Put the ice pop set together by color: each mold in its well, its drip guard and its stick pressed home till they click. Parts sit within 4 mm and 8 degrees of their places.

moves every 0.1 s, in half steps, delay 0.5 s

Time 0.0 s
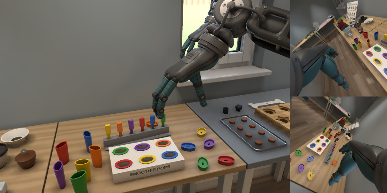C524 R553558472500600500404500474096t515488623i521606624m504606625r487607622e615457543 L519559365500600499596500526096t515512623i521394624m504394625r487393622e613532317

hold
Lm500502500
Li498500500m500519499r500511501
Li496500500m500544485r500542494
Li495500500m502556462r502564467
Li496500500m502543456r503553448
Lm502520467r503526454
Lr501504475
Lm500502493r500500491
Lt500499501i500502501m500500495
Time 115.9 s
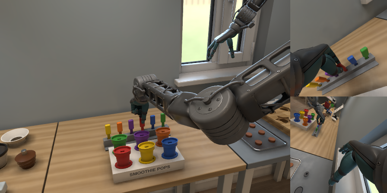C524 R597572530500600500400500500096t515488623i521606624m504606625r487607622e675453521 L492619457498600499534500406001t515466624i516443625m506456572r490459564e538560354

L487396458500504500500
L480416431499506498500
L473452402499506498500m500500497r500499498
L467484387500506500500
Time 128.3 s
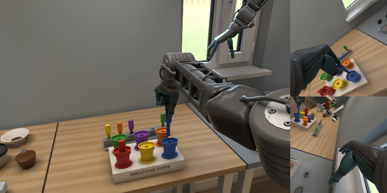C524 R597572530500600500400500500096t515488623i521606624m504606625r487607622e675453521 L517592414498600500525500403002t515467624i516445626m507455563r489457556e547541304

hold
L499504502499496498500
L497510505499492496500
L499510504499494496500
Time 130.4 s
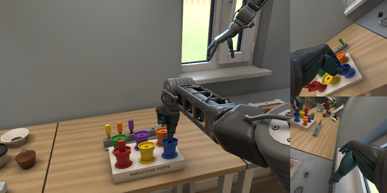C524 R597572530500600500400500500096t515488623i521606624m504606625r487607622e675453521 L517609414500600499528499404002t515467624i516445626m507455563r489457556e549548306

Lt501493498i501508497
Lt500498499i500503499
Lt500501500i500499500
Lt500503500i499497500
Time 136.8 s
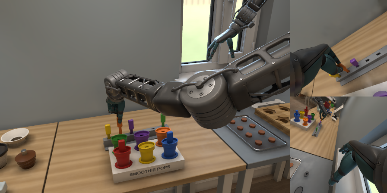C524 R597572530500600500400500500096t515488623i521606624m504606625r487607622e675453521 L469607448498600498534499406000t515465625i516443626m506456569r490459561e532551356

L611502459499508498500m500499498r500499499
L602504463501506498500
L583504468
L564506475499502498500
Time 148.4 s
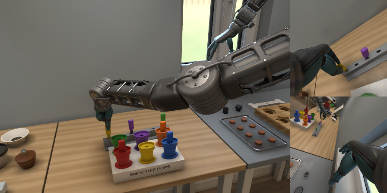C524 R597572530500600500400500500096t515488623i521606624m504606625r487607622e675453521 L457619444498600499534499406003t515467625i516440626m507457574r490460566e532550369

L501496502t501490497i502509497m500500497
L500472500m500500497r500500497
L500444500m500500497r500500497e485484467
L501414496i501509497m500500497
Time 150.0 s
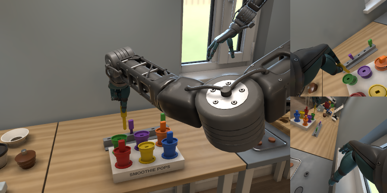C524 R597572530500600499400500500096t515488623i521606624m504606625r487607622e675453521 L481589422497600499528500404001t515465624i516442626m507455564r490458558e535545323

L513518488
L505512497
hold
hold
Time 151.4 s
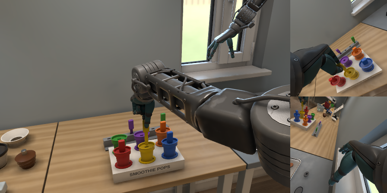C524 R597572530500600500400500500096t515488623i521606624m504606625r487607622e675453521 L497595408497600501526501404001t515465624i516442626m507455564r490457557e546542305

hold
hold
L498518501
L498538501
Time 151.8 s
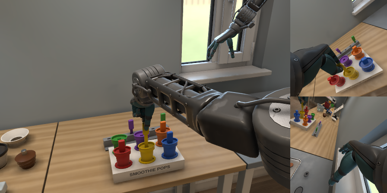C524 R597572530500600500400500500096t515488623i521606624m504606625r487607622e675453521 L497598408497600501527502404001t515465624i516442626m507455564r490457557e546542305

L500548500
L500544500
L500534500
L500522500
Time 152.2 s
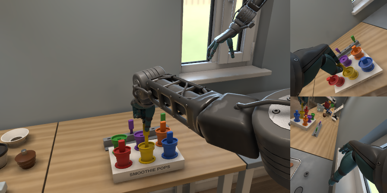C524 R597572530500600500400500500096t515488623i521606624m504606625r487607622e675453521 L496599408497600501527502404001t515465624i516442626m507455564r490457557e546543305

L502510499
hold
Lt502491497
hold
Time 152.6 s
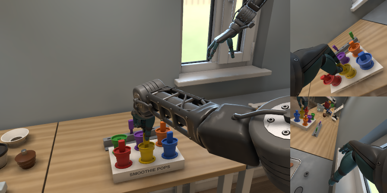C524 R597572530500600500400500500096t515488623i521606624m504606625r487607622e675453521 L496609408497600501527502404001t515465624i516442626m507455564r490457557e547546307

hold
hold
hold
L500502500
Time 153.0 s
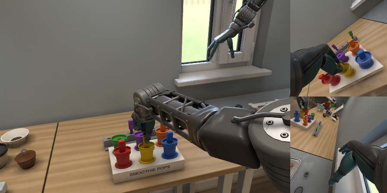C524 R597572530500600500400500500096t515488623i521606624m504606625r487607622e675453521 L497610408497600501527502404001t515465624i516442626m507455564r490457557e547547307

hold
hold
Lt501494499i501507498
Lt500498499i500502499
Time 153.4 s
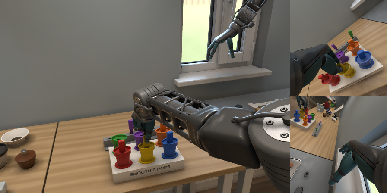C524 R597572530500600500400500500096t515488623i521606624m504606625r487607622e675453521 L497610408497600501527502404001t515464624i516442626m507455564r490457557e547547307

Lt500501500i500499500
Lt500503500i500497500
Lt500505500i499495500
L500500500t500510500i499489500m500499503r500501504
Lt500507500i499491500m500501507r500502506
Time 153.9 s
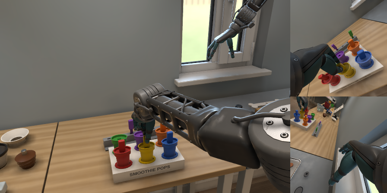C524 R597572530500600500400500500096t515488623i521606624m504606625r487607622e675453521 L497610408497600501527502404002t515466624i516441626m507455564r490457557e547547307

L500498500i500495500m500501504r500502507
Lm500503505r500501505
Lm499501504r500500504
Lm499500505r500500502
Lm500500502
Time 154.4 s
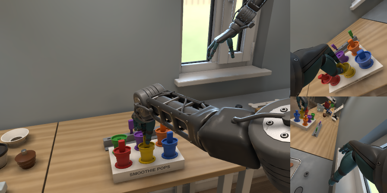C524 R597572530500600500400500500096t515488623i521606624m504606625r487607622e675453521 L497610408497600501527502404015t515474624i515432626m507455567r490458560e547547307

Lm500499502
L500492500
L500482500
L500472500
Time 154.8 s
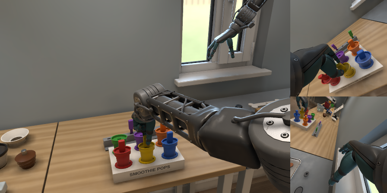C524 R597572530500600500400500500096t515488623i521606624m504606625r487607622e675453521 L497610408497600501527502404015t515475624i515431626m506457572r490459565e547547307

L501468502
L497472511498502501500
L493478522498504499500
L492490527
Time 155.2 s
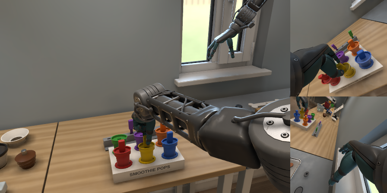C524 R597572530500600500400500500096t515488623i521606624m504606625r487607622e675453521 L497608408497600501527502404016t515475624i515431626m506456574r490459566e547546307

L495502522498502499500
L497512511
L499516504
L501520498
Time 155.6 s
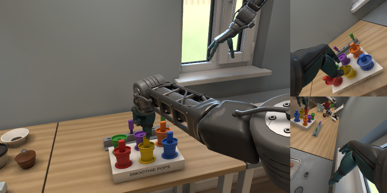C524 R597572530500600500400500500096t515488623i521606624m504606625r487607622e675453521 L496603409497600500526501403016t515475624i515431626m506456574r490459566e545545308

L505522495
L507526494499500498500
L509530494
L511530493t499503501
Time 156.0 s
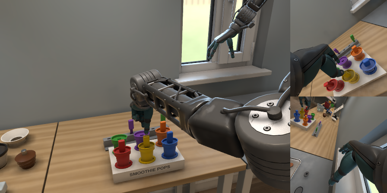C524 R597572530500600500400500500096t515488623i521606624m504606625r487607622e675453521 L495603413498600499525500403016t515475624i515431626m506456574r490459566e544547312

hold
Lt498505502
Lt499506502
L509526496
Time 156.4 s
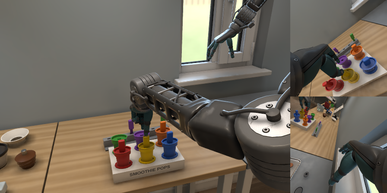C524 R596572530500600500400500500096t515488623i521606624m504606625r487607622e675453521 L495605413498600499525500403013t516472623i515431626m506456574r490459566e544548311

L506512500t498507502
L503494505t498508502
L504474515502500501500e493490504
L508458531t500502501
L522466562501498502500t501497500
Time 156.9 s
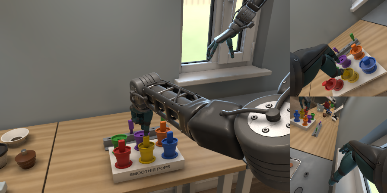C524 R596572530500600500400500500096t515488623i521606624m504606625r487607622e675453521 L495605412498600499525499403013t516472623i515431626m506456574r490459566e544548311

L540486597500496500500t501496499
L545496617500494500500
L543498619500494500500
L545498617500494500500
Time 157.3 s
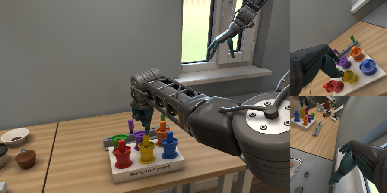C524 R597572530500600500400500500096t515488623i521606624m504606625r487607622e675453521 L496600416498600499525499403020t514479625i515431626m506456574r490459566e542546313

L544502615500494500500
L539518604501494502500
L533534587501494502500
L523548556e509520549
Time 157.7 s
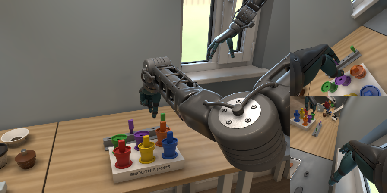C524 R597572530500600500400500500096t515488623i521606624m504606625r487607622e675453521 L505598439498600499528499404016t515475625i515431626m506456574r490459566e538554330

L511554528502498499500e510516524
L503546510
L503532503
L502516499
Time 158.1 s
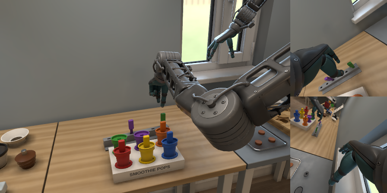C524 R597572530500600500400500500096t515488623i521606624m504606625r487607622e675453521 L514601461498600498533499406016t515475624i515431626m506456574r490459566e538560350

L499504498
hold
hold
L500500500
